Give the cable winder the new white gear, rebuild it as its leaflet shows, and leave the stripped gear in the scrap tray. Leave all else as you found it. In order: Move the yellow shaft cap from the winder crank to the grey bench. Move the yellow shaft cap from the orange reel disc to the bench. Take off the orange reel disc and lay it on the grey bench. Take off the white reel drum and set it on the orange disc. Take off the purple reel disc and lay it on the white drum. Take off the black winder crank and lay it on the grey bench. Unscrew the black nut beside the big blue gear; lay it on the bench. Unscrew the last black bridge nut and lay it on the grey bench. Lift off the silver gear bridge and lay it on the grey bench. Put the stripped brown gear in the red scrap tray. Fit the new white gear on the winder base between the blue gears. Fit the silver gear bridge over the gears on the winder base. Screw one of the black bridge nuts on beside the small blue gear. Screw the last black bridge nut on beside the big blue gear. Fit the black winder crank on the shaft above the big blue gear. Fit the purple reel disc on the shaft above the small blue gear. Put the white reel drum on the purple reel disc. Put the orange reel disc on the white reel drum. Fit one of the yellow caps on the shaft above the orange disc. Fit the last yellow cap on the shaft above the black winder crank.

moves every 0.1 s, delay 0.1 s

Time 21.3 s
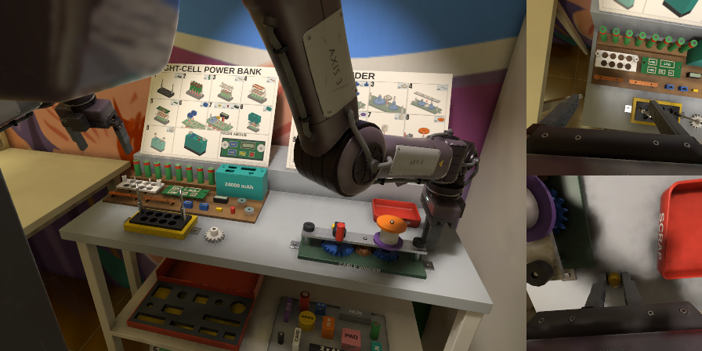C526 R595614400499600500523501597032e526538346 L406572433506594534598500483110e384541328

R499499500501500499531
hold
R499499499500500500500
hold
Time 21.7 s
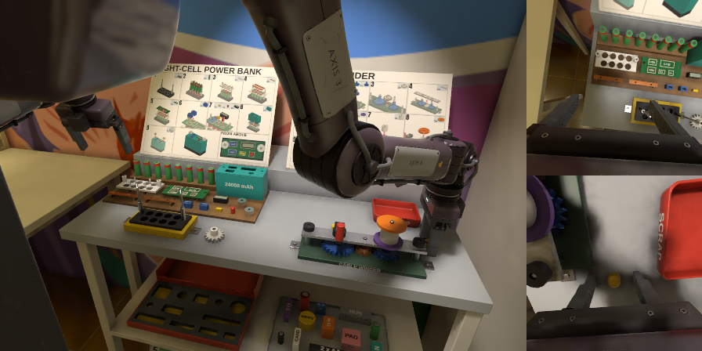C526 R595615400500600500523500597066e525538346 L406571433506594534598500483110e384541328

hold
R499497499
R499495499
R499489499
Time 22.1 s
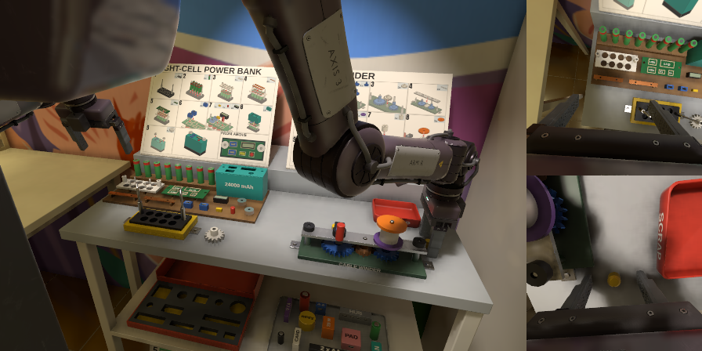C526 R595614400500600500523500597070e525538346 L406571433506594534598500483110e384541328

R499480499
R498471499
R497463499
R493461496
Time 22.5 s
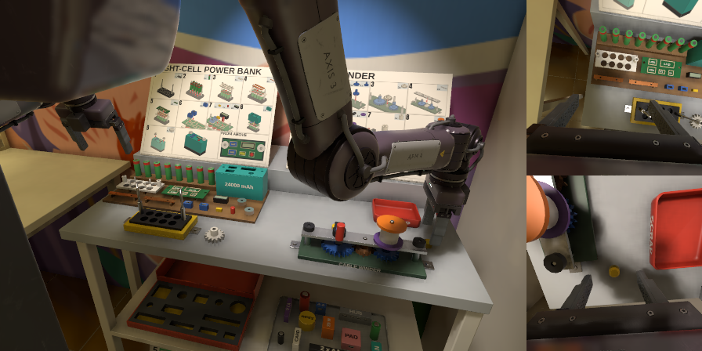C526 R595604400500600500523500597070e523539345 L406571433506594534598500483110e384541328

R486466493
R477474489
R468480485
R460488481
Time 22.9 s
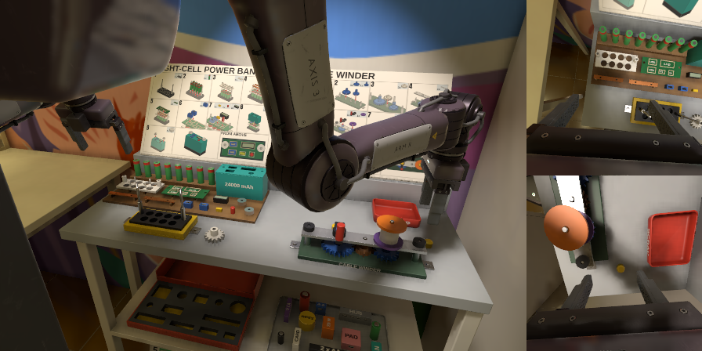C526 R587590397500600501523499597070e517541343 L406572433506594534598500483110e384541328

R455495479
R459499481e467504480
R470500485
R482504491
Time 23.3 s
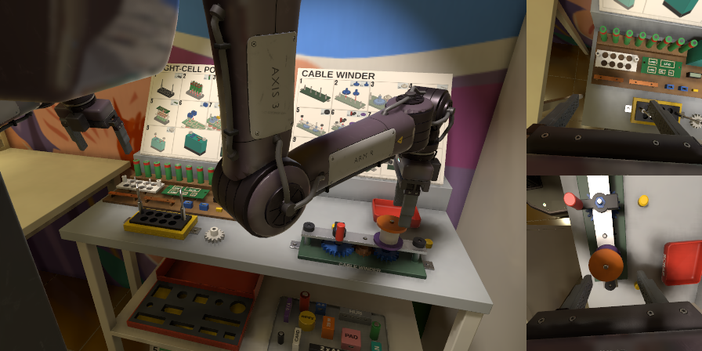C526 R570588389501600501523499597070e501544334 L405571433506594534598500483110e384541328

R492510496
R498511499
R500508499
R500503499
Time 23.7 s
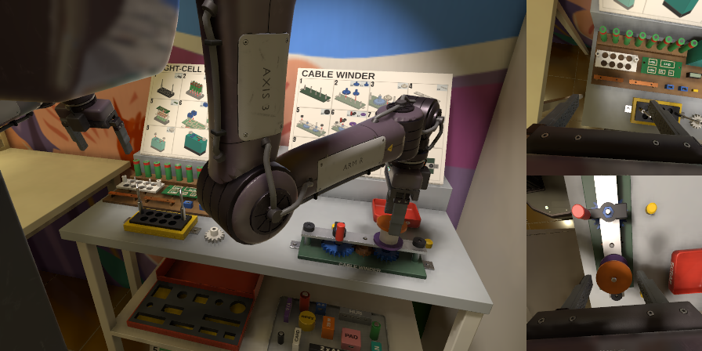C526 R567592388500600500523500597070e497544331 L406572433506594534598500483110e384541328

hold
hold
R499499500500500500460
R499499500500500500460
R500499499500500500460
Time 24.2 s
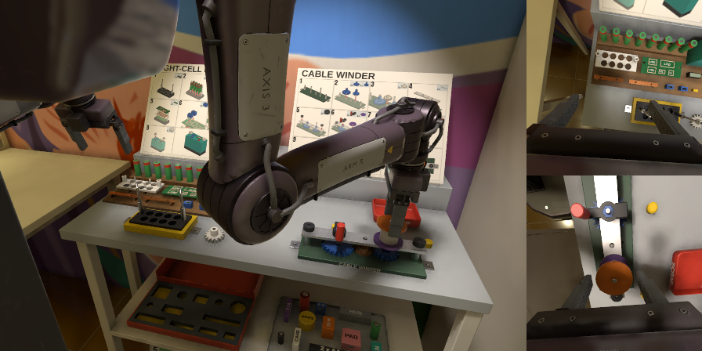C526 R567593388500600500523500597070e497544331 L405571433506594534598500483110e384541328

hold
R499500499500500500460
R499500499500500500490
R499498499500500500490
R499494499500500500490
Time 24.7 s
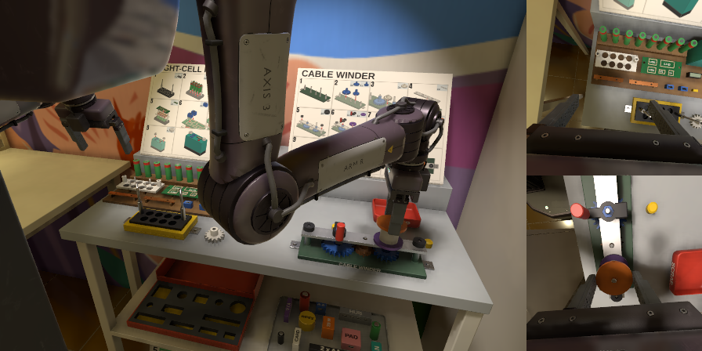C526 R567592388500600500523500597057e497544331 L406571433506594534598500483110e384541328

R499489499
R500486499
R499488503
R496494509
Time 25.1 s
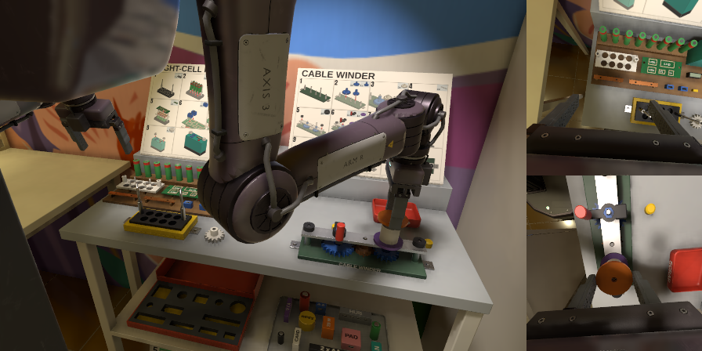C526 R567589388500600500523500597057e497544331 L406571433506594534598500483110e384541328

R493498522
R489500538
R486508547
R486521547
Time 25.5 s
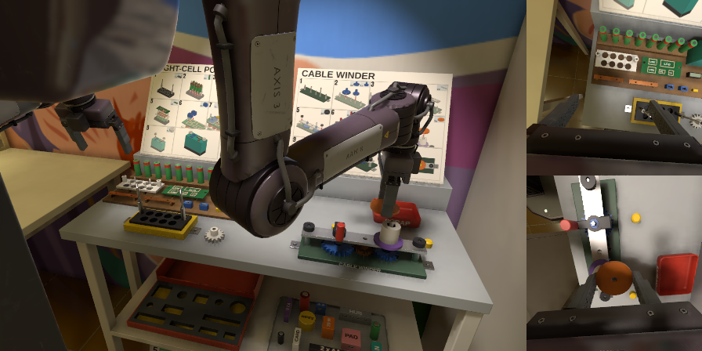C526 R564587398500600500523500597057e502544335 L405571433506594534598500483110e384541328

R488531537
R492537523
R495538511
R498534503
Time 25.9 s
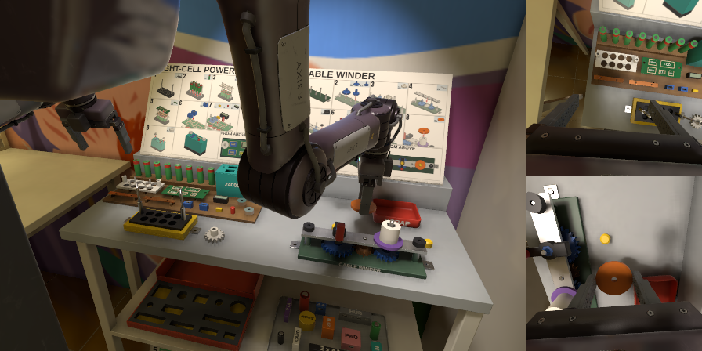C526 R560600415500600499523501597057e508543341 L406572433506594534598500483110e384541328

R499527500
R499519499
R499511499
R499505499
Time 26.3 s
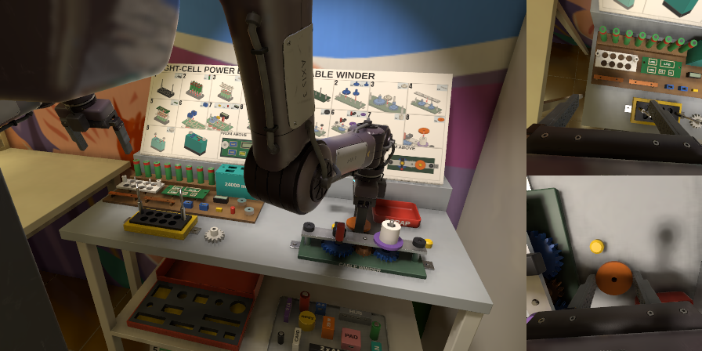C526 R560613416500600500523500597057e510543342 L406571433506594534598500483110e384541328

hold
hold
R500500499500500500513
hold
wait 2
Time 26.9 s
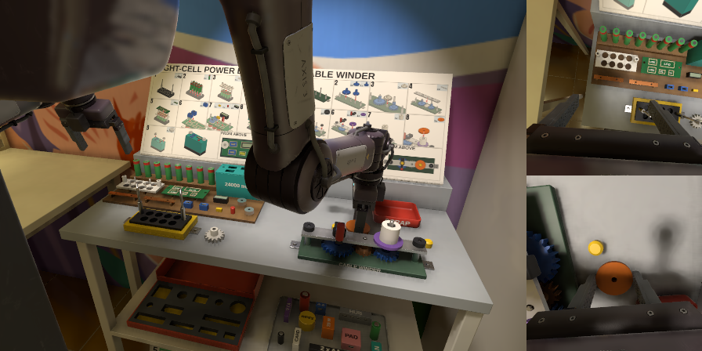C526 R560614416500600500523500597057e510542343 L405571433506594534598500483110e384541328

hold
hold
R499499499
R499497499
R499494499
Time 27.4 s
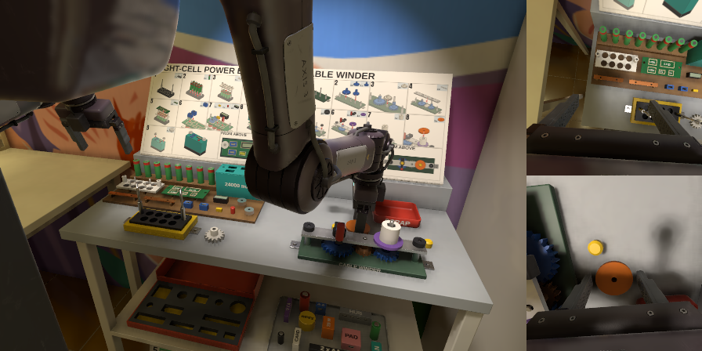C526 R560615416500600500523500597070e510543343 L406571433506594534598500483110e384541328

R499485499
R499475499
R500466498
R500460495
